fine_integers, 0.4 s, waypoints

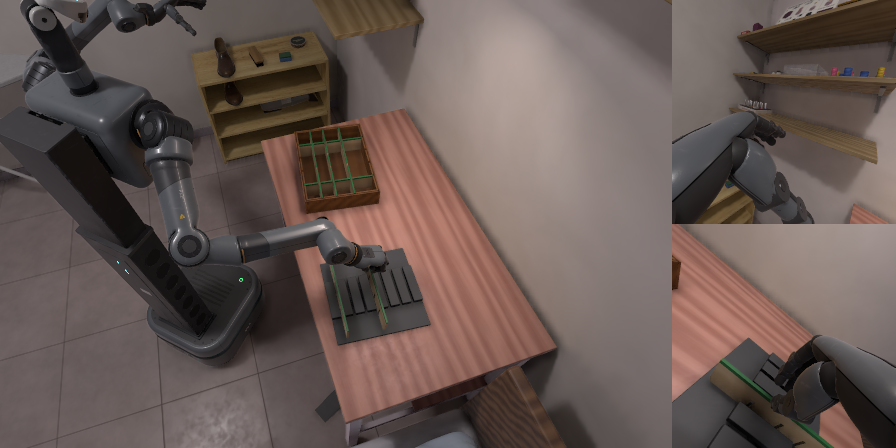R 127 -757 118, 3 -6 -100, 66 -75 6, 13, tips 17 32 124, 25 61 125, 6 61 125, -13 40 67. L 556 65 499, 40 -74 -54, -90 -21 -38, 96, tips 17 13 122, 29 -106 123, 6 -107 125, -18 -107 121. Base. Camera -440 -927 1187, 51 26 -82, 43 -90 -2
12722,-75739,11829,28818,10814,153,1257,1678,3224,12378,2481,6146,12478,560,6116,12471,-1312,4049,6681,55552,6453,49850,18183,-17630,13202,9600,1684,1262,12197,2906,-10595,12350,560,-10687,12460,-1799,-10704,12098,0,0,0

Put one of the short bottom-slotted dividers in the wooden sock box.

10418,-78137,10253,28808,10781,112,1239,1689,3233,12379,2453,6155,12476,560,6100,12462,-1314,4049,6691,55578,6460,49833,18191,-17627,13199,9600,1684,1261,12196,2906,-10594,12350,560,-10686,12460,-1799,-10704,12098,-1,0,-3
